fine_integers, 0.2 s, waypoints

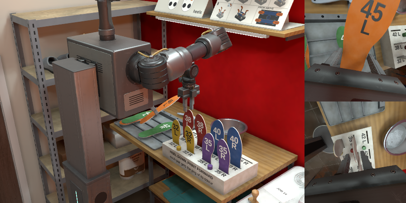R 490 -27 999, 0 1 -100, 100 -8 0, 32. L 501 261 889, 40 -35 -85, -44 -89 16, 76. Base. Camera -682 -1155 1722, 59 71 -39, 76 -65 -4
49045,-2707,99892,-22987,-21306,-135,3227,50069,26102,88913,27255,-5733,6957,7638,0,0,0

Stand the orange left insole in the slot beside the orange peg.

49329,-2118,102976,-23353,-20532,50,3227,49968,23834,90595,25848,-6731,8420,6850,0,2,3
